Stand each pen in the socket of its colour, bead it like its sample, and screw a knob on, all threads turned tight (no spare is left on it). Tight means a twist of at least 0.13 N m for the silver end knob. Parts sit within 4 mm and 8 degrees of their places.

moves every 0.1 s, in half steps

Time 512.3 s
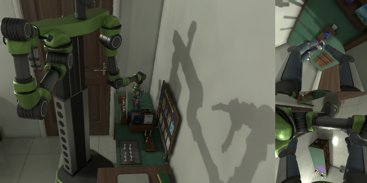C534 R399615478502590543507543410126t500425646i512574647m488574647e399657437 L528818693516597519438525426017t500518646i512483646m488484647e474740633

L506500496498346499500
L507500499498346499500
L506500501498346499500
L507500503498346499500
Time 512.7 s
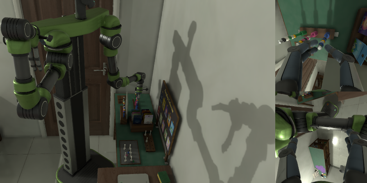C534 R399615478502590543507543410126t500425646i512574647m488574647e399657437 L529818693497597525514525404017t500518646i512483646m488484647e474740633

L507500503498346499500
L507500505498346499500
L506500507498346499500
L503500508499346497500
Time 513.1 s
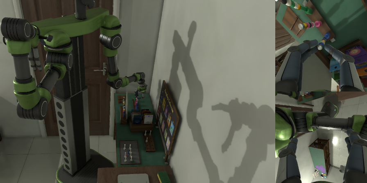C534 R399615478502590543507543410126t500425646i512574647m488574647e399657437 L530818694479597514580525446017t500518646i512483646m488484647e473740632

L503500508501348498500
L501500509501348498500
L501498509501352498500
L501500509501374498500
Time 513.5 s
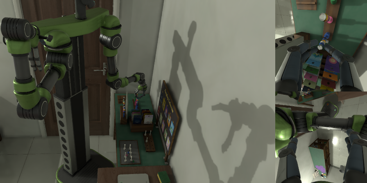C534 R399615478502590543507543410126t500425646i512574647m488574647e399657437 L530818694475597494594525522017t500518646i512483646m488484647e472740631

L501500507501404498500
L502500505501442498500
hold
L499500502
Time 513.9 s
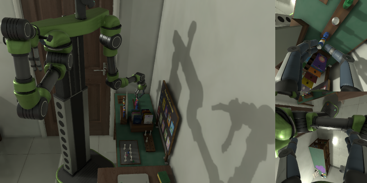C534 R399615478502590543507543410126t500425646i512574647m488574647e399657437 L531818695479597487582525551017t500518646i512483646m488484647e472740631

hold
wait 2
Lt500495500i500505500m500505500
hold
Lt500495500i500505500m500505500
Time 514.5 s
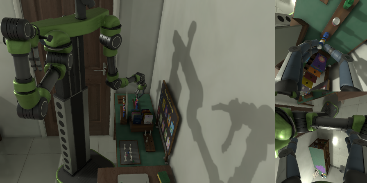C534 R399615478502590543507543410126t500425646i512574647m488574647e399657437 L530818695479597487582524552011t500515646i512486647m488487647e471740631

Lt500495500i500505500m500505500
Lt500495500i500505500m500505500
Lt500497500i500505500m500506500
Lt500497499i500501499m500502499
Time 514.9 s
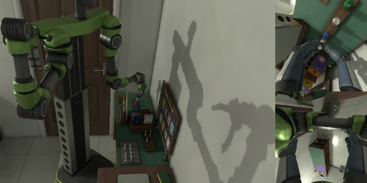C534 R399615478502590543507543410126t500425646i512574647m488574647e399657437 L530818695479597487582525552003t500511646i512491647m488491648e471740631

Lt500494497i500503498m500504497
Lt500491495i500505497m500506496
Lm500507497
L499500502500510500500i500506498
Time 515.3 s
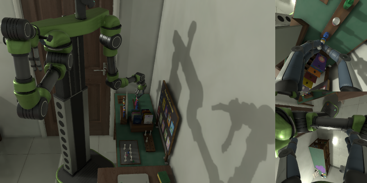C534 R399615478502590543507543410126t500425646i512574647m488574647e399657437 L530818695479597487582525552001t500509644i512491646m488490647e471740631

L500500500500526500500t500493497
L501500498500558500500
L501500494500596500500
L501500494500626500500
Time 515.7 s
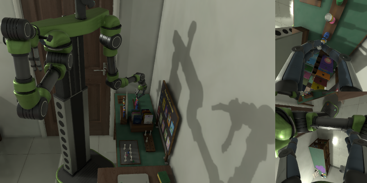C534 R399615478502590543507543410126t500425646i512574647m488574647e399657437 L530818694475597495594525522001t500509644i512492646m488491647e472740631

L499500493498644499500
L499500493498652499500
L499500493498654499500
L496500494498654499500
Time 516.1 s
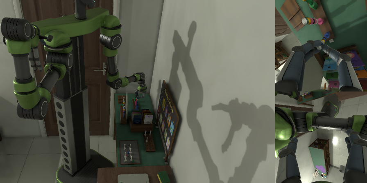C534 R399615478502590543507543410126t500425646i512574647m488574647e399657437 L530818693479597514581526447001t500509644i512492646m488491647e472740632

L493500495498654499500
L493500497498654499500
L490498498498654499500
L492498499498654499500
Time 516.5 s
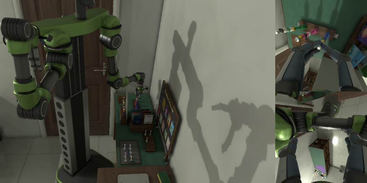C534 R399615478502590543507543410126t500425646i512574647m488574647e399657437 L529818693496597525514526404001t500509644i512492646m488491647e473740633

L491500501497654501500
L492500503497654501500
L491500505499652502500
L491500507499652502500
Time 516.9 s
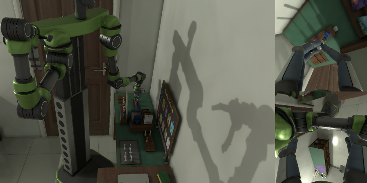C534 R399615478502590543507543410126t500425646i512574647m488574647e399657437 L528818693516597520439526425001t500509644i512492646m488491647e474740633

L492500508499654502500
L494498508499654502500
L496498509499654502500
L498500510499654502500
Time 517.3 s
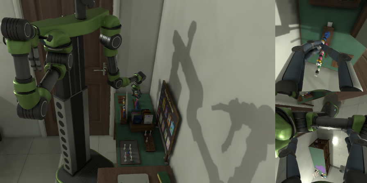C534 R399615478502590543507543410126t500425646i512574647m488574647e399657437 L528818694526597501403526495001t500509644i512492646m488491647e474740633

L500500511501654503500
L501500509501654503500
L502500510502654501500
L503500508502654501500
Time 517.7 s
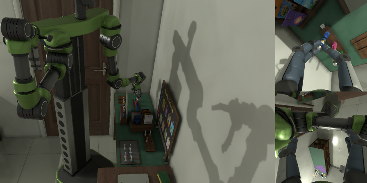C534 R399615478502590543507543410126t500425646i512574647m488574647e399657437 L528818695518597482431525568001t500509644i512492646m488491647e473740632

L506500507502654501500
L507500505502654501500
L507500505502654501500
L507500505503638499500
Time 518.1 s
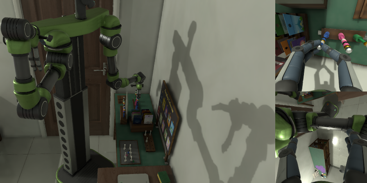C534 R399615478502590543507543410126t500425646i512574647m488574647e399657437 L529818695498597475504525597001t500509644i512492646m488491647e472740631

L505498504503612499500
L503498503503576499500
L501500503500544500500
hold
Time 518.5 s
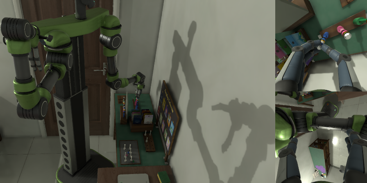C534 R399615478502590543507543410126t500425646i512574647m488574647e399657437 L530818695489597478544524587001t500509644i512492646m488491647e472740630

hold
hold
hold
hold
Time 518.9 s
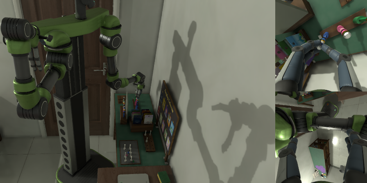C534 R399615478502590543507543410126t500425646i512574647m488574647e399657437 L530818695488597478545525586001t500509644i512492646m488491647e472740631

hold
L497500501501480498500t500495498i500504498m500506498
L497500503501458498500t500500499i500499499m500501498
L492500503501418498500t500507501i500494500m500495500
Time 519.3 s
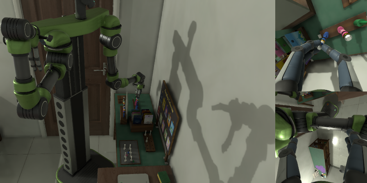C534 R399615478502590543507543410126t500425646i512574647m488574647e399657437 L530818695492597477534524591002t500510644i512491646m488490646e472740630

L492500503500386500500t500508501i500492501m500493500
L490500502500362500500t500508501i500492501m500493500
L490500502502352501500t500504500m500496500
L491500501502348501500t500501500i500499500m500499500
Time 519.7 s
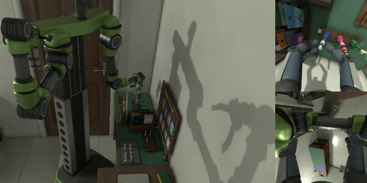C534 R399615478502590543507543410126t500425646i512574647m488574647e399657437 L529818695509597477466525591018t500518645i512483647m488483646e472740631

L490500498502346501500
L493500497502346501500
L493500497499346502500
L493500495499346502500
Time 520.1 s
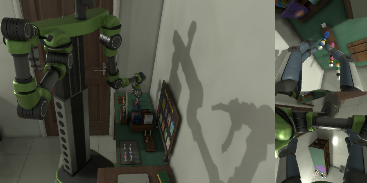C534 R399615478502590543507543410126t500425646i512574647m488574647e399657437 L528818694523597492410525536017t500518645i512483647m488483646e473740632

L496500494499346502500
L499500493499346502500
L501500494499346502500
L501500494500346500500
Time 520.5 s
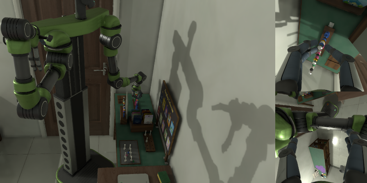C534 R399615478502590543507543410126t500425646i512574647m488574647e399657437 L528818693522597512413525457017t500518645i512483647m488483646e474740633

L502500494498346499500
L504500495498346499500
L506500496498346499500
L507500499497346501500
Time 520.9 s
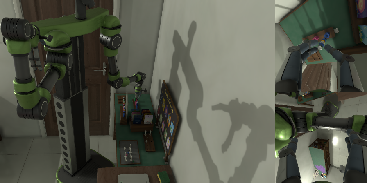C534 R399615478502590543507543410126t500425646i512574647m488574647e399657437 L529818693507597524474525407017t500518645i512483647m488483646e474740634

L507500499498346499500
L506500501498346499500
L506500502498346499500
L507500505499346497500
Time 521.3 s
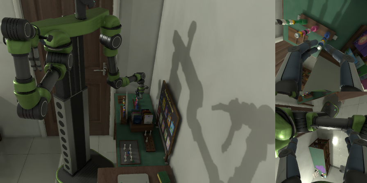C534 R399615478502590543507543410126t500425646i512574647m488574647e399657437 L530818693489597522543525413017t500518645i512483647m488483646e473740633

L506500507499346497500
L505500509499346497500
L502500510499346497500
L501500509499346497500
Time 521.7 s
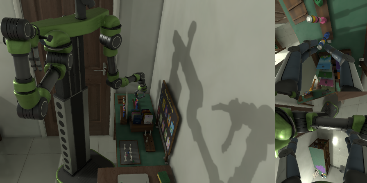C534 R399615478502590543507543410126t500425646i512574647m488574647e399657437 L530818694475597504595525484017t500518645i512483647m488483646e472740632

L501500509501352498500
L501498509501376498500
L501498507501406498500
L500500504501442498500
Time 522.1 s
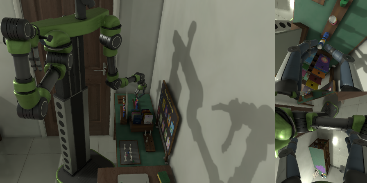C534 R399615478502590543507543410126t500425646i512574647m488574647e399657437 L530818695479597488586524545017t500518645i512483647m488483646e471740631

hold
hold
L499500502500496500500
hold
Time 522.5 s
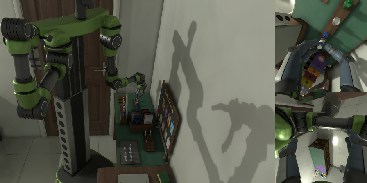C534 R399615478502590543507543410126t500425646i512574647m488574647e399657437 L530818695480597487582524553017t500518645i512483647m488483646e471740630

hold
Lt500496500i500504500m500503500
Li500505500m500504500
Lt500495500i500505500m500504500
Lt500495500i500505500m500504500
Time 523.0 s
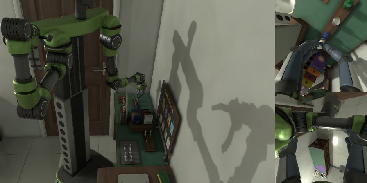C534 R399615478502590543507543410126t500425646i512574647m488574647e399657437 L530818695480597487582524553009t500514645i512488647m488487646e471740630

Lt500495500i500505500m500504500
Lt500495500i500505500m500504500
Lt500501500i500501500m500505500
Lm500505500
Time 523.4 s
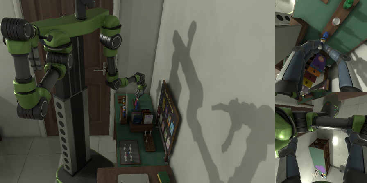C534 R399615478502590543507543410126t500425646i512574647m488574647e399657437 L530818695480597487582524553004t500512646i512491647m488490647e471740630

Lm500506499
Lt500496499i500503499m500502499
Lt500492497i500505498m500503498
Lt500491497i500506498m500504498
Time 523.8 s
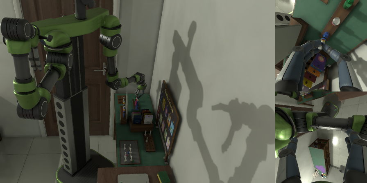C534 R399615478502590543507543410126t500425646i512574647m488574647e399657437 L530818695480597487582524553002t500511645i512492647m488491647e471740630

L499500502500504500500
L500500500500518500500t500494498m500505498
L500500500500542500500
L500500496500578500500
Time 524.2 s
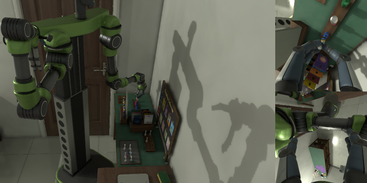C534 R399615478502590543507543410126t500425646i512574647m488574647e399657437 L530818695478597490587524542001t500510645i512493647m488491647e471740630

L501500494500612500500
L499500491500636500500
L499500493498648499500
L499500493498654499500t500493497i500506497m500506497
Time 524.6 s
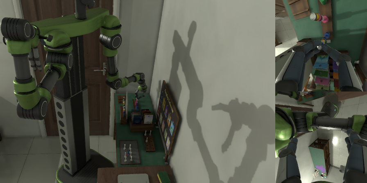C534 R399615478502590543507543410126t500425646i512574647m488574647e399657437 L530818693476597506594525475001t500510645i512492647m488491647e472740631

L498500495498654499500t500492496
L496500494498654499500m500507497
L493500495498654499500
L491498496498654499500t500492497i500506498
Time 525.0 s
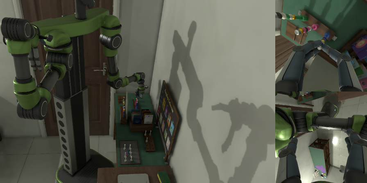C534 R399615478502590543507543410126t500425646i512574647m488574647e399657437 L529818693489597522544525414000t500509645i512493646m488491647e473740633

L490498498498654499500
L491498501497654501500
L490500502497654501500
L491500505499654502500
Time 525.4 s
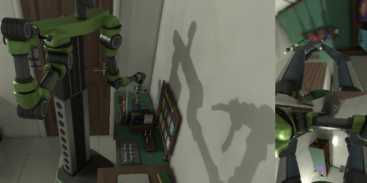C534 R399615478502590543507543410126t500425646i512574647m488574647e399657437 L529818693506597524475525406000t500509645i512494646m488491647e474740634

L491500507499652502500
L492500508499652502500
L492498508499654502500
L494500508499654502500
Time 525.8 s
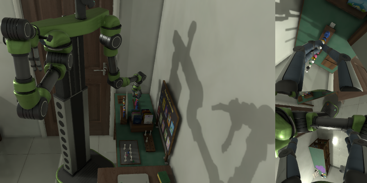C534 R399615478502590543507543410126t500425646i512574647m488574647e399657437 L528818694523597510410525465000t500509645i512494646m488491647e474740634

L496500509499654502500
L498500510499654502500
L500500511501654503500
L502500510501654503500
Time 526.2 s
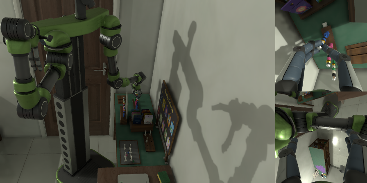C534 R399615478502590543507543410126t500425646i512574647m488574647e399657437 L528818695522597489413525543000t500509645i512494646m488491647e474740633

L505500509502654501500
L506500507502654501500
L506500507502654501500
L507498505502654501500
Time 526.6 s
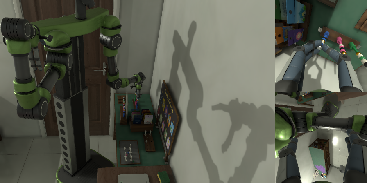C534 R399615478502590543507543410126t500425646i512574647m488574647e399657437 L529818695507597476474525593000t500509645i512494646m488491647e473740631

L507498505502650501500
L505498504503626499500
L505500504503596499500
L503500503501558498500
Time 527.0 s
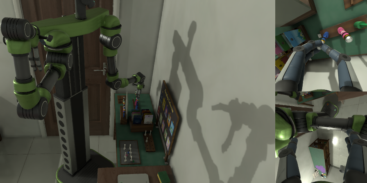C534 R399615478502590543507543410126t500425646i512574647m488574647e399657437 L530818695492597477533524591000t500509645i512494646m488491647e472740630

hold
hold
hold
hold
L499500502500500500500
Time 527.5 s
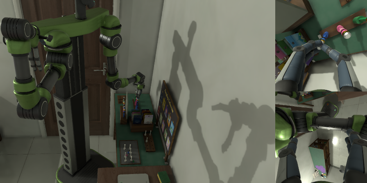C534 R399615478502590543507543410126t500425646i512574647m488574647e399657437 L530818695489597479544524586000t500509645i512494646m488491647e471740630

Lt500493497m500507497
Lt500497498i500501499m500503498
Lt500505500i500493500m500496499
Lt500511501i500488501m500491500
Lt500511501i500487501m500491500
Li500489501m500492500
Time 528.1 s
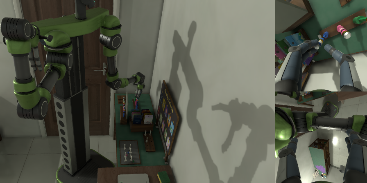C534 R399615478502590543507543410126t500425646i512574647m488574647e399657437 L530818695489597479544524586019t500519645i512483647m488482647e471740630

Lt500503500i500492500
Li500494500m500497500
L497498501i500498500m500499500
Li500502500m500501500
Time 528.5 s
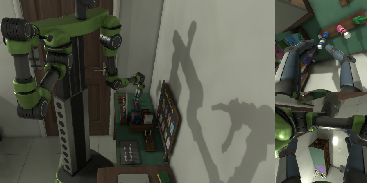C534 R399615478502590543507543410126t500425646i512574647m488574647e399657437 L530818695489597479544524586025t500520645i512478647m488479646e471740630

Li500503500m500502500
Li500503500
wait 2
L499504502500482500500t500498499i500502499m500502499
L497506503500458500500t500491497i500507498m500507498
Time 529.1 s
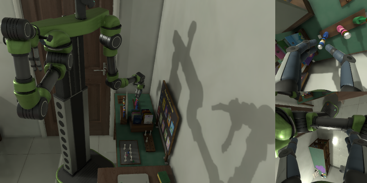C534 R399615478502590543507543410126t500425646i512574647m488574647e399657437 L530818695490597479543524587022t500520645i512481646m488481646e471740630

L495506502499420502500t500497499i500503499m500502499
L490504502499388502500t500491497i500507498m500507498
L490502502500364500500t500504502i500498501m500498501
L490500502500352500500
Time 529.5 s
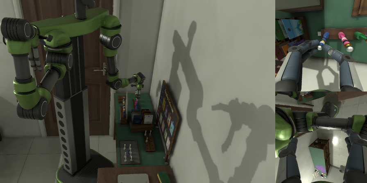C534 R399615478502590543507543410126t500425646i512574647m488574647e399657437 L529819695501597475495525597009t500513643i512487645m488486645e472740631

L491500501502346501500i500496502m500496502
L489500500502346501500t500502501
L491500496502346501500
L493500497500346500500
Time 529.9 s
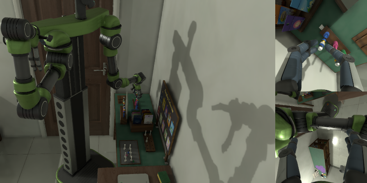C534 R399615478502590543507543410126t500425646i512574647m488574647e399657437 L528819694519597485425525561019t500519646i512483647m488482647e473740632

L494500493500346500500
L496500494499346502500
L499500493499348502500
L501500494499348502500
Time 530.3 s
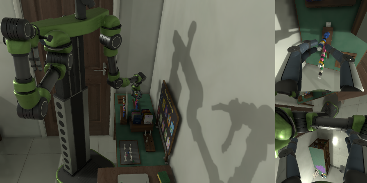C534 R399615478502590543507543410126t500425646i512574647m488574647e399657437 L528819694525597504404525485019t500519646i512483647m488482647e474740633

L502500494497348501500
L502500494498346499500
L504500495498346499500
L506500496498346499500
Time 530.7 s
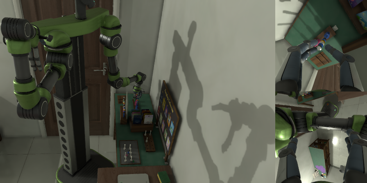C534 R399615478502590543507543410126t500425646i512574647m488574647e399657437 L529819693516597519438525426019t500519646i512483647m488482647e474740634

L505500498497346501500
L506500501498346499500
L508500501498346499500
L507500503498346499500
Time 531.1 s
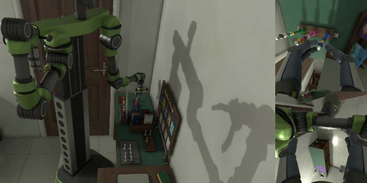C534 R399615478502590543507543410126t500425646i512574647m488574647e399657437 L530819693494597525523525406019t500519646i512483647m488482647e474740633

L507498505498346499500
L506498507499346497500
L505500509499346497500
L503500508499346497500
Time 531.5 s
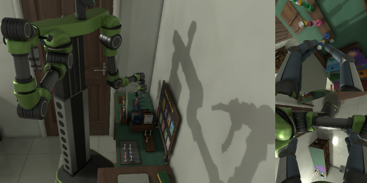C534 R399615478502590543507543410126t500425646i512574647m488574647e399657437 L530819694478597512585525455019t500519646i512483647m488482647e473740632

L501500509501348498500
L501500509501352498500
L501500509501376498500
L501500507501404498500
